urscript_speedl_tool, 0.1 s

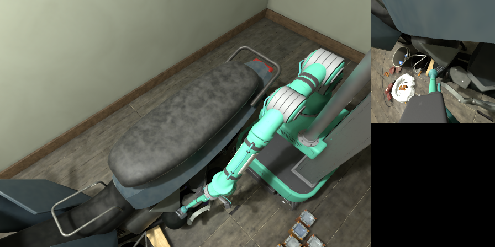R -74 1121 223, -59 80 -16, 24 35 90, 40. Camera 1538, -5 84 54, 100 6 0

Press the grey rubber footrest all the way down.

speedl(in_tool([0.015, 0.011, 0.090, -0.06, 0.05, -0.02]), a=5)
rq_move(0)
